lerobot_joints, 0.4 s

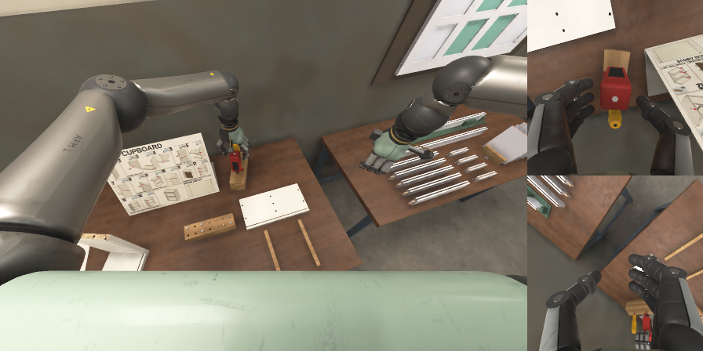R joints 121 62 -128 120 -70 -7 -9, 504 -354 361, 25 -7 -97, -86 43 -25, 40, tips 0 -30 145, 23 28 146, 0 28 146, -23 27 146. L joints 87 10 -113 56 -70 10 48, 641 121 222, -1 2 -100, 0 100 2, 62, tips 0 41 145, 23 -39 147, 0 -39 147, -23 -39 147. Torso joints 920. Base. Head 0 57. Camera 126 -2 853, 54 0 -84, 0 -100 0
{"right_j1.pos": 121.1, "right_j2.pos": 61.9, "right_j3.pos": -127.6, "right_j4.pos": 120.1, "right_j5.pos": -69.9, "right_j6.pos": -6.8, "right_j7.pos": -9.1, "right_grip.pos": 31, "right_thumb_x.pos": 0.0, "right_thumb_y.pos": -29.6, "right_thumb_z.pos": 144.8, "right_index_x.pos": 23.0, "right_index_y.pos": 27.9, "right_index_z.pos": 146.3, "right_middle_x.pos": 0.0, "right_middle_y.pos": 27.8, "right_middle_z.pos": 146.3, "right_ring_x.pos": -23.0, "right_ring_y.pos": 27.5, "right_ring_z.pos": 146.1, "left_j1.pos": 87.4, "left_j2.pos": 10.3, "left_j3.pos": -113.1, "left_j4.pos": 56.0, "left_j5.pos": -69.5, "left_j6.pos": 10.1, "left_j7.pos": 47.9, "left_grip.pos": 50, "left_thumb_x.pos": 0.0, "left_thumb_y.pos": 40.9, "left_thumb_z.pos": 145.1, "left_index_x.pos": 23.0, "left_index_y.pos": -39.3, "left_index_z.pos": 146.6, "left_middle_x.pos": 0.0, "left_middle_y.pos": -39.2, "left_middle_z.pos": 146.7, "left_ring_x.pos": -23.0, "left_ring_y.pos": -39.0, "left_ring_z.pos": 146.7, "t1.pos": 920.5, "forward.pos": 0.0, "left.pos": 0.0, "turn_left.pos": 0.0, "pan.pos": 0.0, "tilt.pos": 57.3}

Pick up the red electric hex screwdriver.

{"right_j1.pos": 121.1, "right_j2.pos": 61.9, "right_j3.pos": -127.6, "right_j4.pos": 120.1, "right_j5.pos": -69.9, "right_j6.pos": -6.8, "right_j7.pos": -9.1, "right_grip.pos": 32, "right_thumb_x.pos": 0.0, "right_thumb_y.pos": -29.7, "right_thumb_z.pos": 144.8, "right_index_x.pos": 23.0, "right_index_y.pos": 28.6, "right_index_z.pos": 146.3, "right_middle_x.pos": 0.0, "right_middle_y.pos": 27.9, "right_middle_z.pos": 146.2, "right_ring_x.pos": -23.0, "right_ring_y.pos": 27.6, "right_ring_z.pos": 146.0, "left_j1.pos": 81.0, "left_j2.pos": 7.0, "left_j3.pos": -115.3, "left_j4.pos": 47.9, "left_j5.pos": -64.6, "left_j6.pos": 9.5, "left_j7.pos": 45.0, "left_grip.pos": 50, "left_thumb_x.pos": 0.0, "left_thumb_y.pos": 40.8, "left_thumb_z.pos": 145.2, "left_index_x.pos": 23.0, "left_index_y.pos": -39.9, "left_index_z.pos": 146.6, "left_middle_x.pos": 0.0, "left_middle_y.pos": -38.8, "left_middle_z.pos": 146.9, "left_ring_x.pos": -23.0, "left_ring_y.pos": -39.0, "left_ring_z.pos": 146.9, "t1.pos": 920.5, "forward.pos": 0.0, "left.pos": 0.0, "turn_left.pos": 0.0, "pan.pos": 0.1, "tilt.pos": 57.3}
